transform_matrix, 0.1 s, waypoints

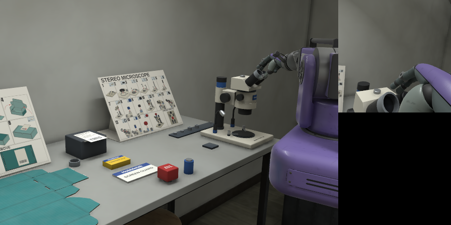R 445 -625 320, 70 -13 -70, 36 -78 51, 52, tips 15 14 122, 24 81 123, 6 81 123, -8 31 77, -18 32 69. Base. Camera -58 901 530, 51 -82 -24, -85 -53 3
matrix: 0.609 0.364 0.705 0.445 0.614 -0.779 -0.127 -0.625 0.503 0.510 -0.698 0.320; gripper: 0.052; thumb: 0.015 0.014 0.122; index: 0.024 0.081 0.123; middle: 0.006 0.081 0.123; ring: -0.008 0.031 0.077; little: -0.018 0.032 0.069
base: 0.000 0.000 0.000

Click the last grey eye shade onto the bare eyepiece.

matrix: 0.609 0.365 0.704 0.434 0.619 -0.774 -0.134 -0.613 0.496 0.518 -0.697 0.337; thumb: 0.015 0.015 0.122; middle: 0.006 0.080 0.123; ring: -0.008 0.031 0.078; little: -0.018 0.033 0.070
